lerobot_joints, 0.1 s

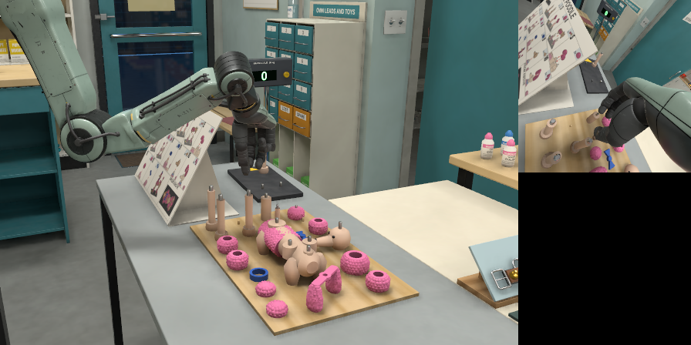R joints 25 12 108 38 -105 -60, 543 -75 954, 1 1 -100, 64 77 2, 29, tips 20 32 148, 31 80 150, 8 81 150, -14 48 80. Torso joints 718. Camera 206 -1209 1327, 29 90 -32, 95 -30 0
{"j1.pos": 25.0, "j2.pos": 12.4, "j3.pos": 107.7, "j4.pos": 38.2, "j5.pos": -105.2, "j6.pos": -60.2, "grip.pos": 25, "thumb_x.pos": 19.7, "thumb_y.pos": 32.0, "thumb_z.pos": 148.5, "index_x.pos": 30.5, "index_y.pos": 80.0, "index_z.pos": 149.9, "middle_x.pos": 8.3, "middle_y.pos": 80.6, "middle_z.pos": 150.0, "ring_x.pos": -13.6, "ring_y.pos": 48.2, "ring_z.pos": 79.7, "t1.pos": 717.7}

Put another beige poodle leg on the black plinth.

{"j1.pos": 27.9, "j2.pos": 11.6, "j3.pos": 106.2, "j4.pos": 37.5, "j5.pos": -104.6, "j6.pos": -63.3, "grip.pos": 25, "thumb_x.pos": 19.8, "thumb_y.pos": 31.2, "thumb_z.pos": 148.5, "index_x.pos": 30.2, "index_y.pos": 80.6, "index_z.pos": 149.9, "middle_x.pos": 8.3, "middle_y.pos": 80.7, "middle_z.pos": 149.7, "ring_x.pos": -13.5, "ring_y.pos": 48.1, "ring_z.pos": 79.7, "t1.pos": 717.7}
